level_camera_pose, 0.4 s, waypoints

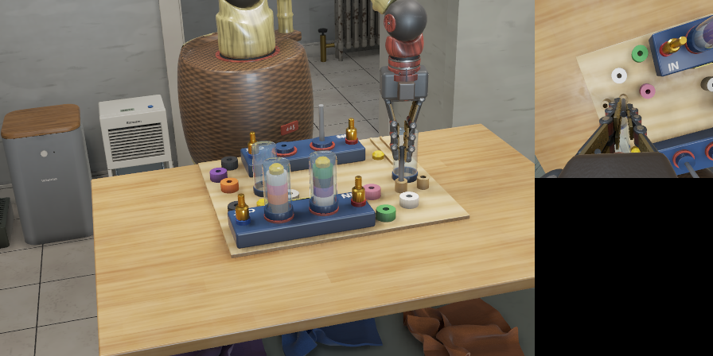R 246 664 1474, -1 100 -1, -100 -1 2, 9. Base. Camera 769, -2 44 90, 100 6 0
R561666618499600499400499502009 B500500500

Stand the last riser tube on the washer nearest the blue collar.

R559651621499600499400499499007
